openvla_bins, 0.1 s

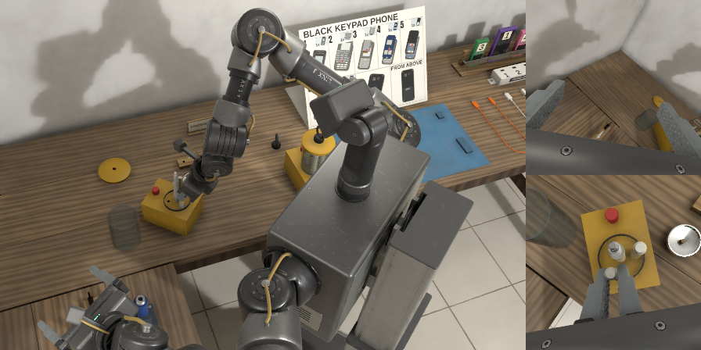R -199 46 1602, -47 42 77, 37 -70 61, 12. L -324 212 1086, -69 -26 67, 61 -70 36, 110. Base. Camera 1405, 7 -64 -77

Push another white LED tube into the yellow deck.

128 129 129 128 128 128 18 128 128 128 128 128 128 255 128 128 128
